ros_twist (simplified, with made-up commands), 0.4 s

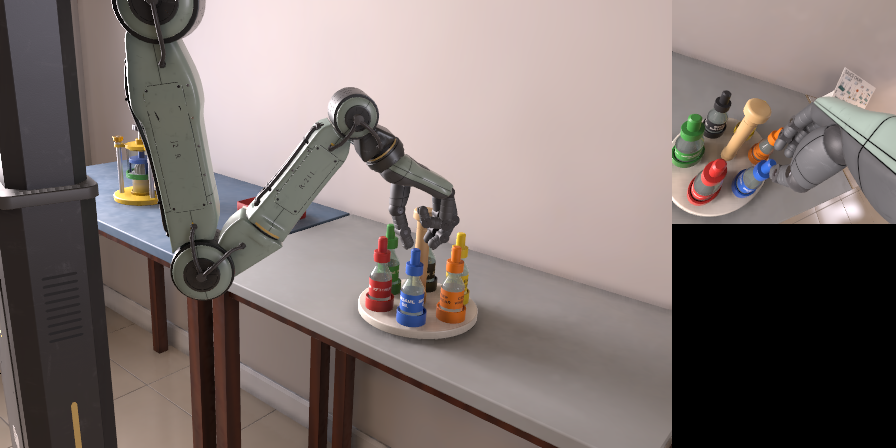R 461 -171 183, 7 0 -100, 92 -39 6, 23, tips 19 35 149, 31 77 150, 8 77 150, -13 48 80. Base. Camera -277 -937 561, 56 77 -32, 82 -58 4

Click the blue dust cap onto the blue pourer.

twist: {linear: {x: 0.012, y: -0.147, z: 0.051}, angular: {x: 0.00, y: 0.12, z: -0.01}}
gripper: {position: 0.044}
thumb: {thumb_x: 0.000, thumb_y: -0.021, thumb_z: 0.000}
index: {index_x: 0.000, index_y: 0.021, index_z: 0.000}
middle: {middle_x: 0.000, middle_y: 0.021, middle_z: 0.000}
ring: {ring_x: 0.000, ring_y: 0.000, ring_z: 0.000}
cmd_vel: {linear: {x: 0.000, y: 0.000}, angular: {z: 0.000}}
